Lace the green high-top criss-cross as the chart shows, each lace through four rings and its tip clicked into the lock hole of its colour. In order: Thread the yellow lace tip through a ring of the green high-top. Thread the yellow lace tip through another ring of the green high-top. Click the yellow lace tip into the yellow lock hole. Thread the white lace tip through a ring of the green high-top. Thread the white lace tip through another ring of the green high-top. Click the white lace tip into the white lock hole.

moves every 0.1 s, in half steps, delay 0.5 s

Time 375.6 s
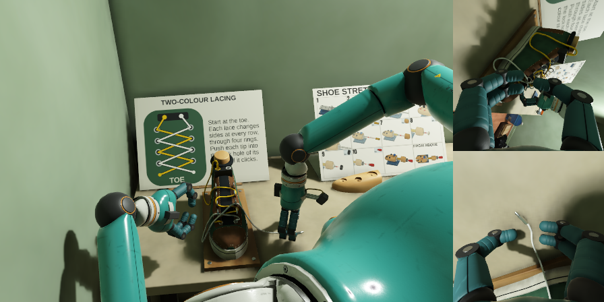C526 R533651440500600502466501406032t500475629i512524630m488524630e598555438 L472621429548549572522413544013t500516630i512485631m488486631e464631325

hold
Ri500501501
Rm500501501
hold
hold
R500504500
Ri500501501
hold
R500506500
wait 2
R498504500t500505500i500496501m500496501
hold
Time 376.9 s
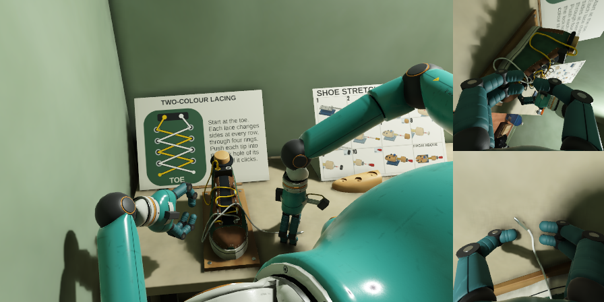C526 R533653440500600501465501406032t500475629i512523630m488523630e598556438 L472621429548549572522413544013t500516630i512485631m488486631e464631325

R498504500i500496500m500495500
Rt500503500i500495500m500495500
Rm500495500
Rt500503500i500496500m500496500
R500504500i500496501m500496501
Rt500503501i500496501m500496501
Rt500503501i500496501m500496501
Rt500504500i500496500m500495500
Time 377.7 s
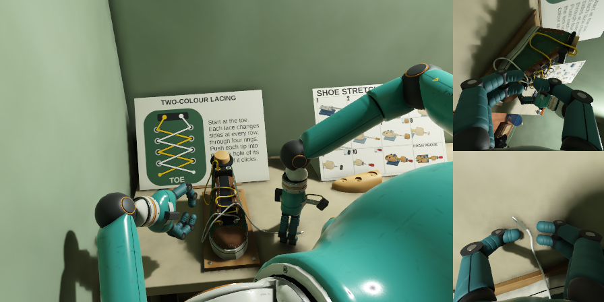C526 R533653440500600501465501406021t500480629i512518630m488518630e598557438 L472622429548549572522413544013t500516630i512485631m488486631e464631325

Rt500504500i500495500m500495500
Rt500504500m500495500
Rt500504501i500496501m500496501
Rt500504501i500496501m500496501
Rt500504500i500496500m500495500
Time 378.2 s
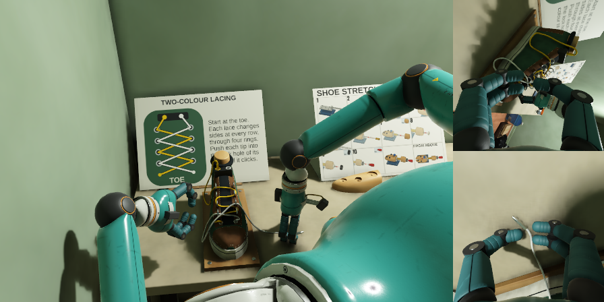C526 R532653440500600502465501406011t500484630i512512630m488512630e598556438 L472621429548549572522413544013t500516630i512485631m488486631e464631325

Rt500504500i500495500m500495500
Rt500504500i500495500m500496500
Rt500500499i500499500m500499500
Rt500503498i500497499m500498499
Rt500505497i500496498m500496498
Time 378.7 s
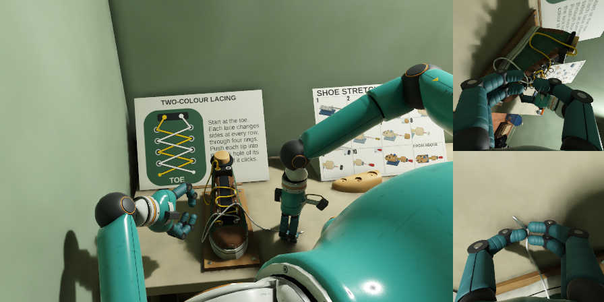C526 R532653440500600502465502406000t500490629i512506630m488505631e598556438 L472621429548549572522413544013t500516630i512485631m488486631e464631325

Ri500496498m500496498
hold
Rt500505497
R502500502
R502496502
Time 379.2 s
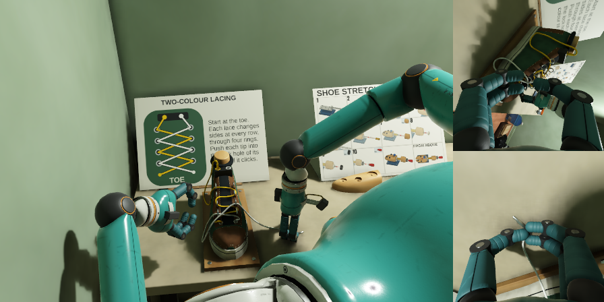C526 R532653440500600502465501406000t500492629i512504630m488502630e598557438 L472622429548549572522413544013t500516630i512485631m488486631e464631325

R500484500
R498470500t500504498i500497498m500497498
R500470500t500502499i500498499m500498499
R502480500
R500490500
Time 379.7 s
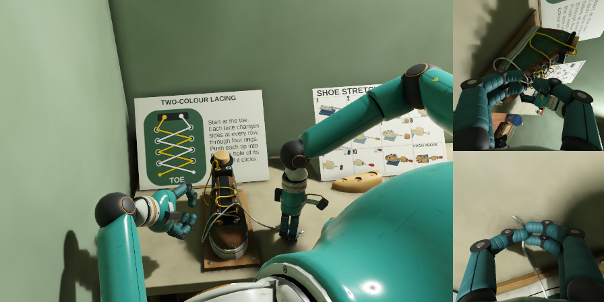C526 R533653440500600502465501406000t500492629i512504630m488502630e598556438 L472622429548549572522413544013t500516630i512485631m488486631e464631325

hold
hold
R500498500
R498486500500506504500e506486498
R498468500500516510500e520476498
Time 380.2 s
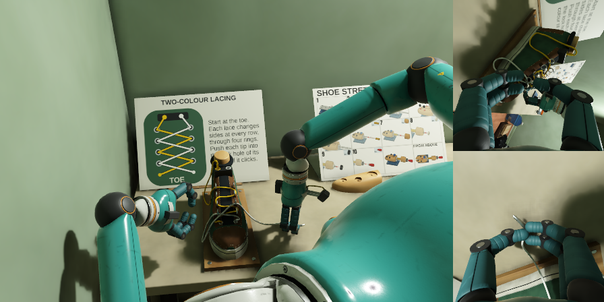C526 R533647440500600502465502406000t500492629i512504631m488502631e600553438 L472621429548549572523413544013t500516630i512485631m488486631e464631325

R498440500500528518500e544466495
R498420500500538526500e562460489
R494406500501544530500
R496406498501548530500
R496404498499548530500
R494400500499546532500
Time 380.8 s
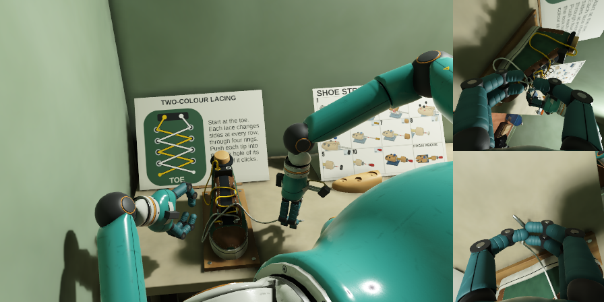C526 R532640440492600502454498411000t500492629i512504631m488502631e604548437 L472622429548550572522413545013t500516630i512485631m488486631e464631325

R494400500497546532500e554462473
R494398498493546534500
R494394498491544534500
R494390500489540536500
R494388500487536536500
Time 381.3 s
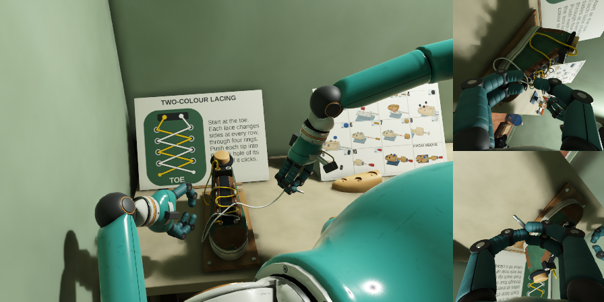C526 R530612440466593513423480439000t500492630i512504631m488502631e622537432 L472621429548549572522413544013t500516630i512485631m488486631e464631325

R496388500487532538500
R494388500487528538500e536482473
R494388500485528538500e532484473
R494388498483530540500e524486476
R494400500479534540500e518490482
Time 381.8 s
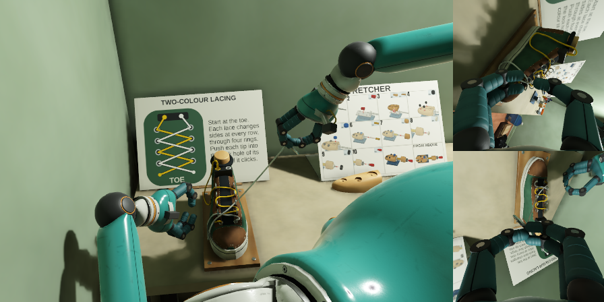C526 R528581440444580524417449476000t500492630i512504631m488502631e635530424 L472621429548549572522413544013t500516630i512485631m488486631e464631325

R492414500479536538500e508486486
R490446502475538532500
R488486502470540523500
R488518502466542517500
R488546506464542511500
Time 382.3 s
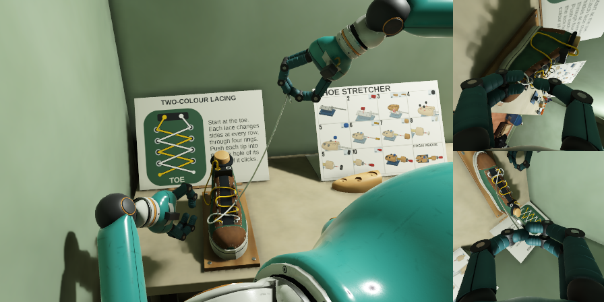C526 R526550440426559533440421508000t500492630i512504631m488502631e643526417 L472621429548549572522413544013t500516630i512485631m488486631e464631325

R488564506460540507500
R486576506458540503500
R486580506458540499500
R484582506460540497500e446500525
R484582506460542495500e442498523
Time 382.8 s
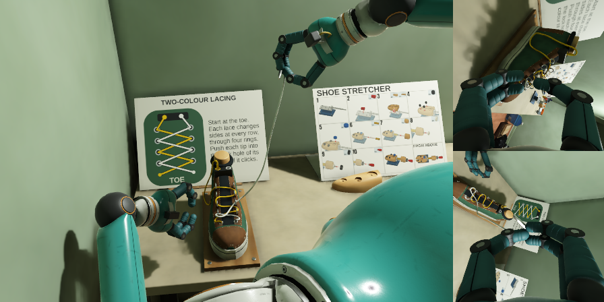C526 R523548441430556545468419550000t500492630i512504631m488502631e639524419 L472621429548549572523413544013t500516630i512485631m488486631e463631325

R482576506464544493500
R482572506468546489500
R482570506472548488500
R482570506474548484500
R480572506476548482500
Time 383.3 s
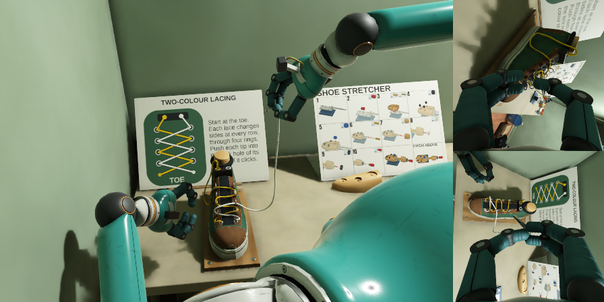C526 R519571443448574543495446584000t500492630i512504631m488502631e624524426 L472621429548550572523413544013t500516630i512485631m488486631e463631325

R478572506478548480500
R472580508478546480500e398526502
R462584505480542482500
R456574499486534484500
R452562495492526488500
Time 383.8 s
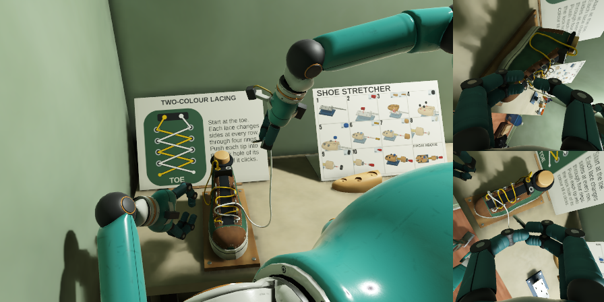C526 R515591444478590539530469590000t500492630i512504631m488502631e601528431 L472621429548550572523413544013t500516630i512485631m488486631e463632325

R448548495496522490500
R450546495496520490500
R460540499
R474530506500502500500
R486520508
